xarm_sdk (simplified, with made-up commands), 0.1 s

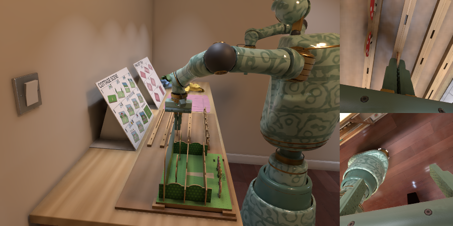R 283 -384 231, -1 0 -100, 0 -100 0, 110. L 482 277 60, 0 0 -100, 96 29 0, 2. Base. Camera 143 1210 461, 35 -88 -32, -92 -39 3
right.set_servo_cartesian([283.4, -384.3, 231.2, 179.9, 0.5, -0.2])
right.set_gripper_position(850)
left.set_servo_cartesian([482.2, 276.7, 60.3, 180.0, 0.1, 106.7])
left.set_gripper_position(15)
base.move(0.0, 0.0, 0.0)

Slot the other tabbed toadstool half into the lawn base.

left.set_servo_cartesian([482.5, 276.6, 60.7, 180.0, 0.0, 106.7])
left.set_gripper_position(0)
base.move(0.1, -0.1, 0.0)
